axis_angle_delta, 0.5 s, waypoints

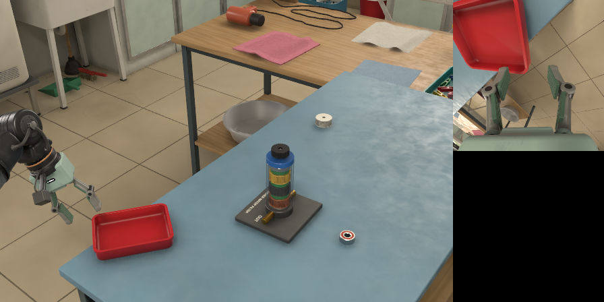R 717 194 62, 27 -26 -93, -68 63 -38, 58. Base. Camera 219 -646 788, 64 55 -54, 63 -77 -4

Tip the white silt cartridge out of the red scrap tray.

position: 0.6 4.4 -0.9; rotation: -0.71 -0.66 -0.26 32.9
base: 0.0 0.0 0.0
